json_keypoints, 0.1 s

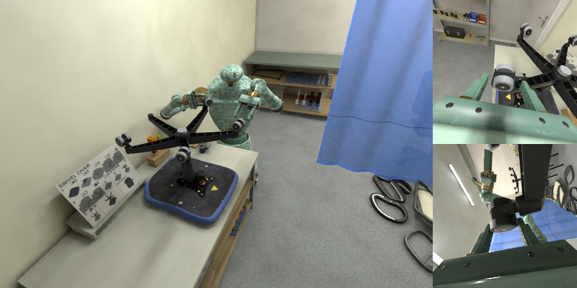R 504 -119 1127, 17 98 11, -8 12 -99, 53. L 775 129 1160, 79 -36 -50, -41 -91 0, 68. Base. Camera 1868 200 1745, -81 -16 -57, -16 99 -5
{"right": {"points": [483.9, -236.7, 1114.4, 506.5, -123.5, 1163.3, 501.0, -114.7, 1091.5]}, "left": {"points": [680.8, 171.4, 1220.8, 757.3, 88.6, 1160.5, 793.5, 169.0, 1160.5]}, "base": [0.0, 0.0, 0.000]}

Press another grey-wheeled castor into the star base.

{"right": {"points": [485.7, -236.2, 1101.5, 508.3, -122.2, 1144.9, 503.0, -114.8, 1082.9]}, "left": {"points": [682.0, 170.9, 1220.3, 758.4, 88.2, 1159.9, 794.6, 168.6, 1160.0]}, "base": [0.0, -0.1, 0.000]}
